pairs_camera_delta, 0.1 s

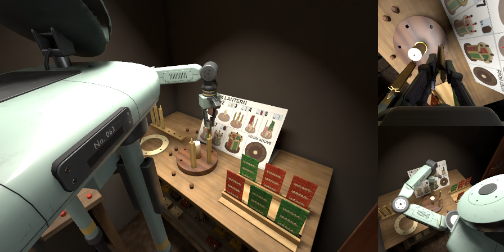R 100 -12 825, 7 85 52, 95 -22 24, 17. Base. Camera 631, -7 -85 -52

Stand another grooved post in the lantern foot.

position x=+7 y=+8 z=-1 rotation rx=-0.1 ry=+0.9 rz=+0.0 grip=-17
